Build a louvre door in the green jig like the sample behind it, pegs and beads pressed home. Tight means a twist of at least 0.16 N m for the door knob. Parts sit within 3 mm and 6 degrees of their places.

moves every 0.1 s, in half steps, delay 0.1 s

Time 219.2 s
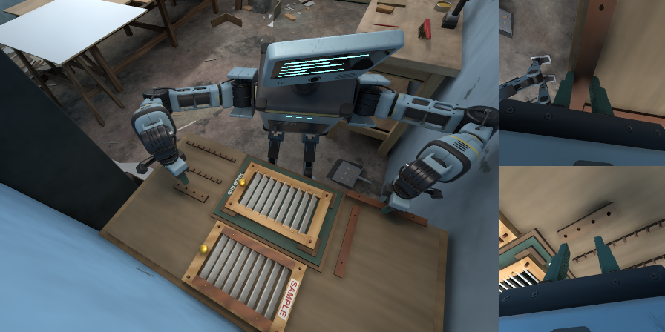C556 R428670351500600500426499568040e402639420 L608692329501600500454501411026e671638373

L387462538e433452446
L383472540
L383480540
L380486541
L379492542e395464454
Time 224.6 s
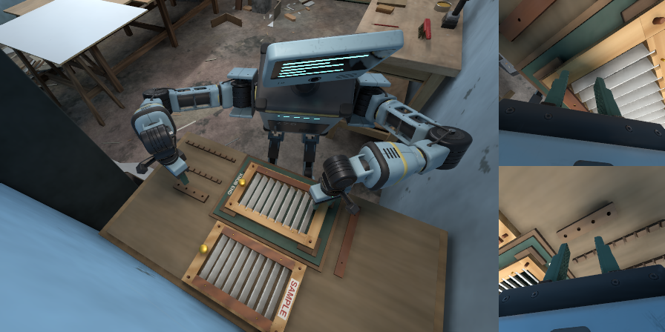C556 R428670351500600500426500568040e402639420 L553683325500600501402500478041e627629346

L574526418498570499500
L567536423499566502500
L549542445499552502500
L530542468498536499500
L510526488498520499500
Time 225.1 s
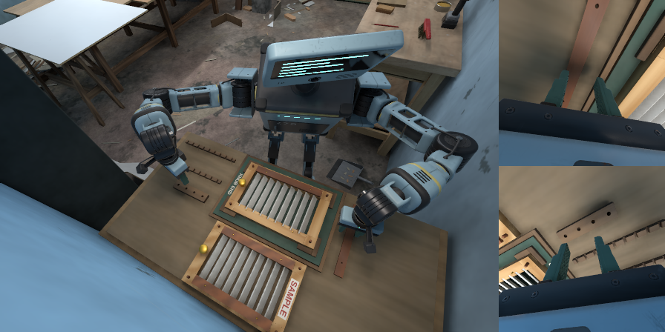C556 R428670351500600500426500568040e402639420 L572691305500600501407500538041e636638347

hold
L500500500
L500500500
L500502500
L499512502
L500524500
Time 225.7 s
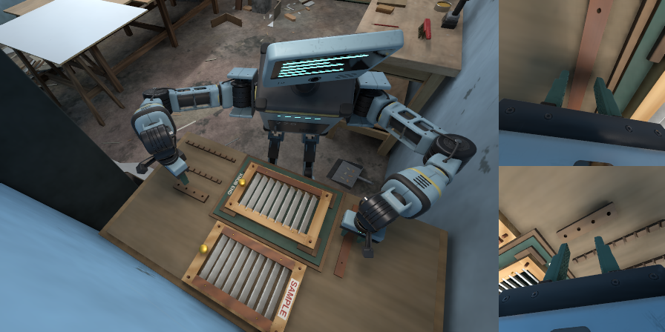C556 R428670351500600500426500568040e402639420 L574695304501600501411500546041e637640347

L500528500
L500522500
L502514501
hold
L500500500
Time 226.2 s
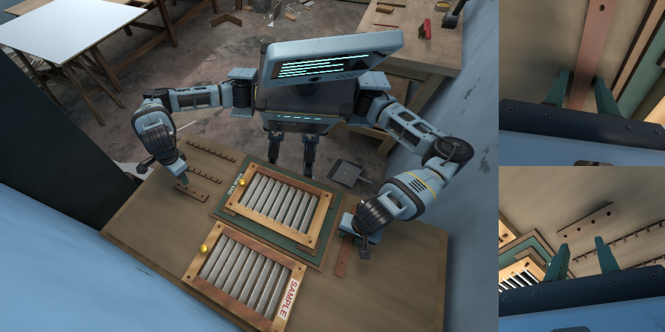C556 R428670351500600500426500568040e402639420 L574700304501600501411500546041e637642346

hold
L498498499500500500460
hold
L500500500
hold
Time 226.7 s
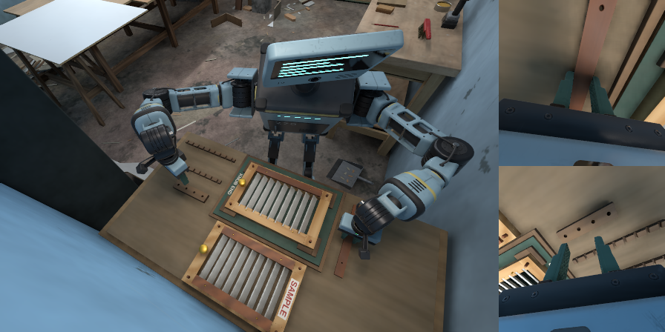C556 R428670351500600500426500568040e402639420 L574700304501600501411500546026e637642346

L500498500
L500488500
L499476502498502499500
L489460504498514499500
L472448505500528500500
L441442511500546500500e452468489
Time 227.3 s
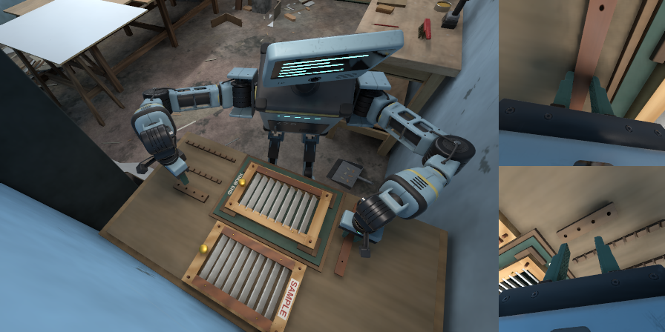C556 R428670351500600501426499568040e402639420 L573695304501600500413501550026e636640346

L412446518500562500500e432470485
L394456521500570500500e415474483
L387470523500572500500e406488484
L386478524500572500500e398492488
L386488524500572500500e396498494
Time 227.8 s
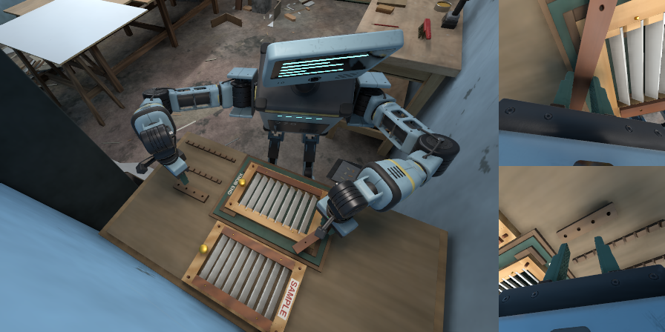C556 R428670351500600500426499568040e402639420 L549682308501600500454501589026e617633343

L383494525500574500500e397502502
L383502525500572500500e391508508
L384508523499568502500e391508515
L394518521499564502500e401512522
L421526517500550500500
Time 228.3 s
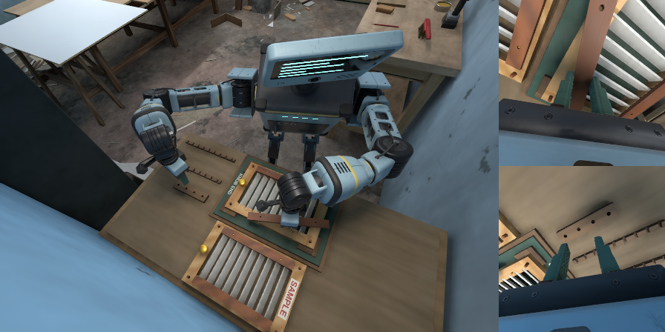C556 R428670351500600501426499568040e402639420 L517681314501600500519500598026e587634343

L449528512500534500500
L476518504500518503500
L494506501
L501500498500500500500
L500500500
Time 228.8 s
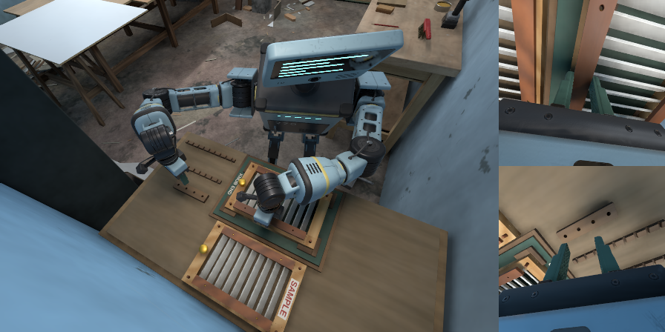C556 R428670351500600501426499568040e402639420 L505686317500600500546500589026e575638346

hold
hold
L500504500
L499510502500502500500
L499514502
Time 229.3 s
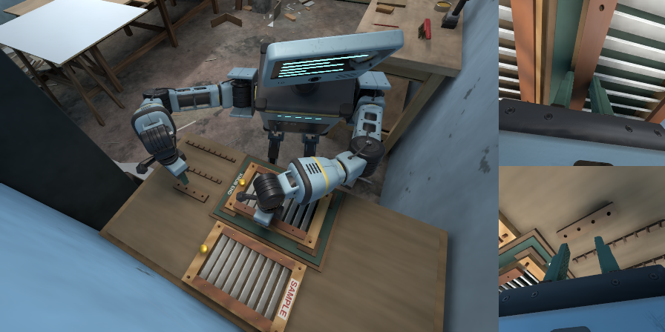C556 R428670351500600500426500568040e402639420 L505687317501600500546500589026e575638347

L500512500
L500510500
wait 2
L500506500
L499504502
hold
L498502499
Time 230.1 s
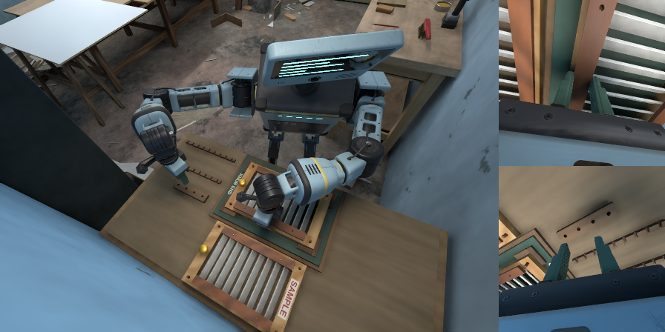C556 R428670351500600501426500568040e402639420 L505688317501600500547500589026e575638346

L501502498
hold
L503502500
L503502503
hold
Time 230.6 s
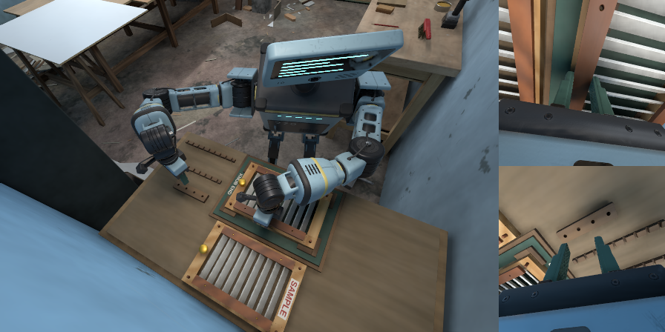C556 R428670351500600500426500568040e402639420 L505688317501600500547500588026e575638346

L500502503
hold
hold
L500506500
L498510499
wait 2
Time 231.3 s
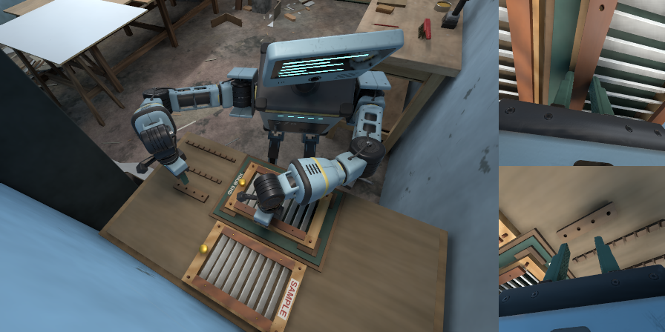C556 R428670351500600500426500568040e402639420 L505688317501600500546500589026e575638346

hold
L497506497
L496504499
L497502497
L498502496
L501502496
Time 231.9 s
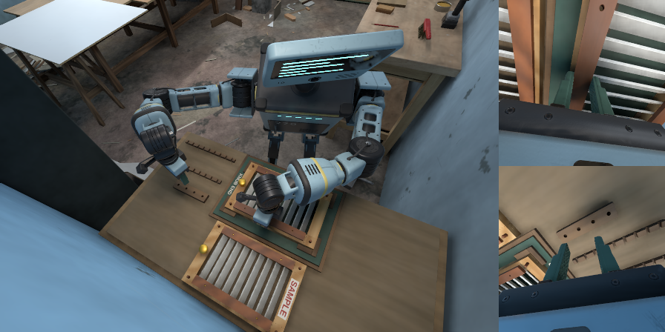C556 R428670351500600501426500568040e402639420 L505688317501600500547499589026e575638347

hold
L504502501
hold
L503502503
L500500503
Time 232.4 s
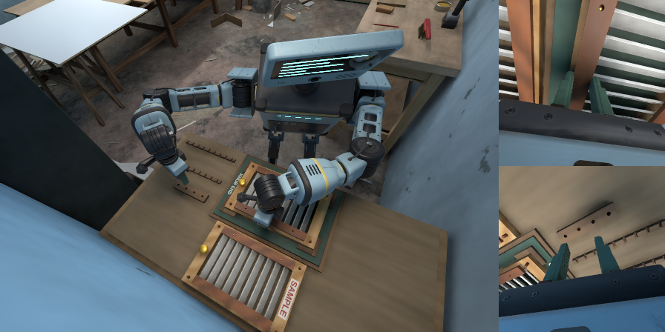C556 R428670351500600500426500568040e402639420 L505688317501600500546499589026e575639346

L499500504
L497500503
L496500502
hold
L496500502
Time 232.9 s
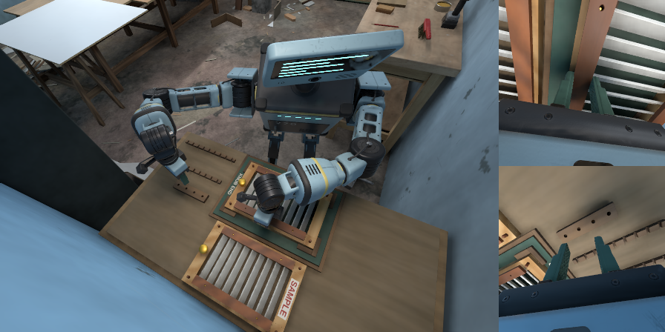C556 R428670351500600500426499568040e402639420 L505688317501600500546499589026e575639346

hold
hold
L497504500
L498508499
hold
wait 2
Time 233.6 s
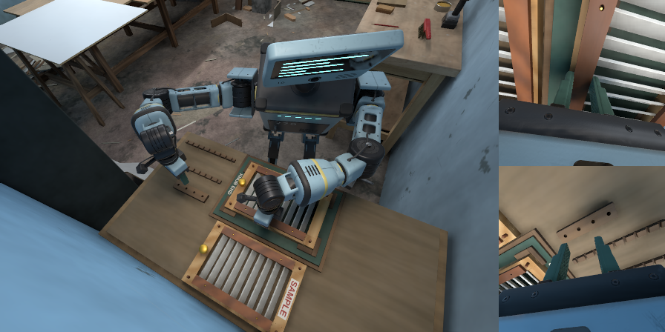C556 R428670351500600500426500568040e402639420 L505689317501600500546499589026e575639346

L498506499
L500514500
L500518500
L500524500
L498526499
L498522499
L498514499
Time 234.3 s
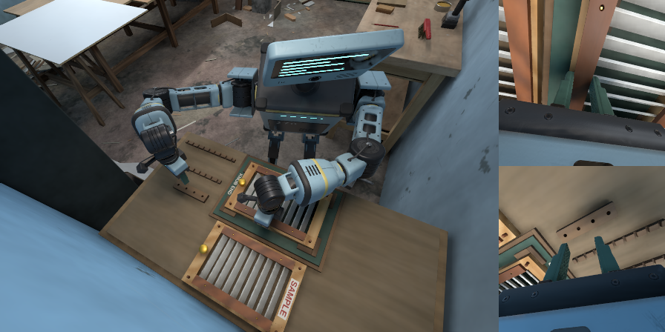C556 R428670352500600500426500568040e402639420 L505690317501600500546500589026e575639346

L498504499
L497502500
hold
hold
L500500500
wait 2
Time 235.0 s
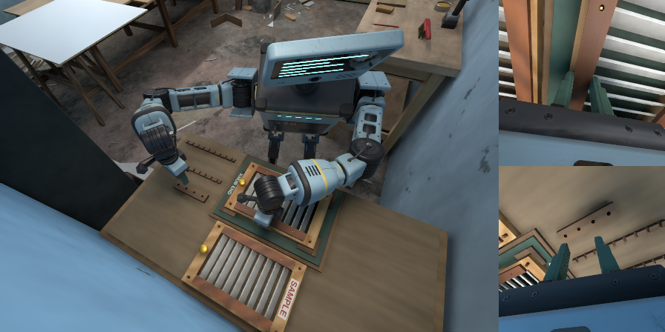C556 R428670351500600500426500568040e402639420 L505690317501600500546500589026e575639346

hold
R500500500502500501508 L500500500500500500522
hold
R500500500500500500500
hold
L500496500
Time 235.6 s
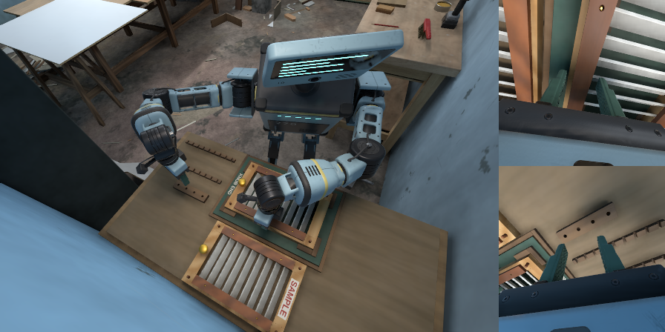C556 R428670351499600501426499568048e402639419 L505690317501600500546500589048e576639346

L498486499
L499470502
L502448504
L511428512
L526410525
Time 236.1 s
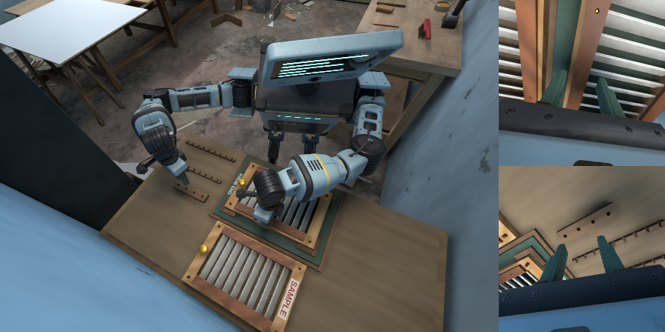C556 R428670351499600501426499568048e402639419 L505681318501600500546500589048e575636347

L540402539
L554408553
L564422564
L572436570e584444505
L571454567e580448510
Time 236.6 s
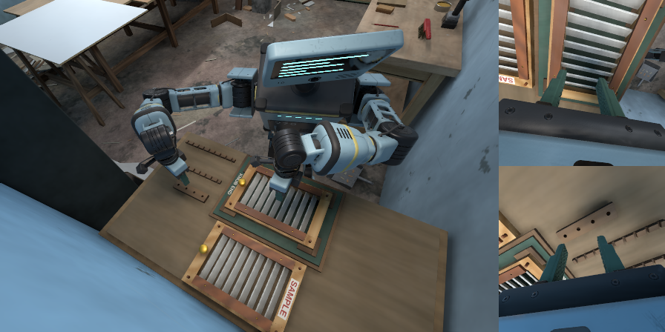C556 R428670351500600501426499568048e402639419 L518657331500600499547500589048e589623347

R500500500 L558470556e566468508
L539484538
L517494517
hold
hold
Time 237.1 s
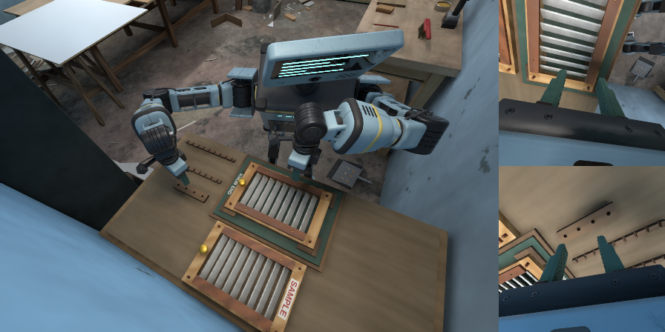C556 R428670351499600501426499568048e402639419 L529651342500600500546500589048e603615348

L500500500
hold
hold
hold
hold
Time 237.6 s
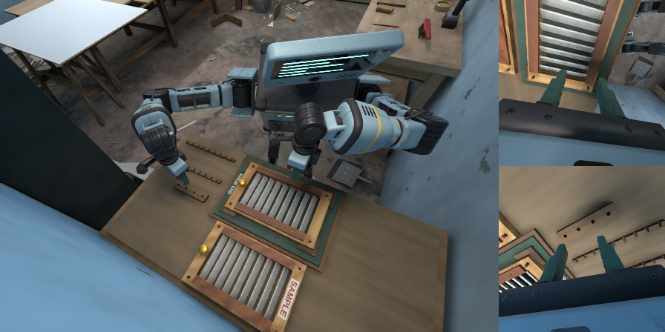C556 R428670351499600501426499568048e402639419 L529651342501600500546500589048e603615348

hold
hold
hold
hold
hold
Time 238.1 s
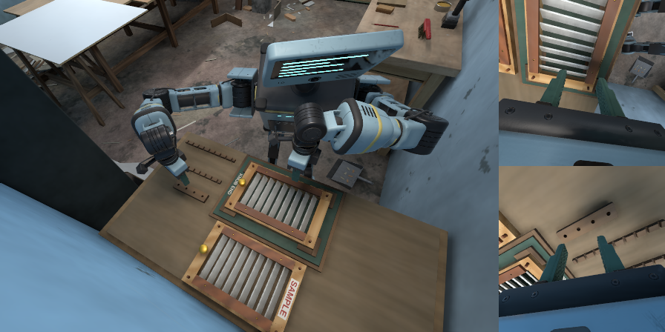C556 R428670351499600501426499568048e402639419 L529651342501600500546500589048e603615348

done
